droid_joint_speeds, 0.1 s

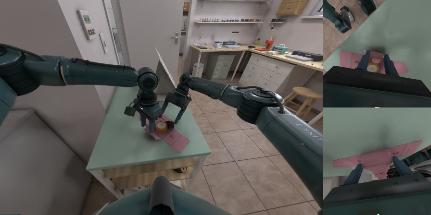R joints 85 12 -95 45 -50 93 76, 516 -36 50, -48 44 -76, -69 -72 1, 86. L joints 107 21 -107 99 107 -82 29, 418 59 89, -7 7 -100, 70 71 0, 39. Torso joints 280. Base. Head 0 39. Camera 114 0 439, 78 0 -63, 0 -100 0

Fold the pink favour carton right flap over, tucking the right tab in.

[-0.01, -0.01, 0.00, -0.03, 0.00, 0.01, -0.02, 0.27, -0.08, -0.34, 0.02, -0.56, 0.18, -0.28, -0.23, 0.68, 0.000, 0.000, 0.000, 0.00, 0.00, 0.00]
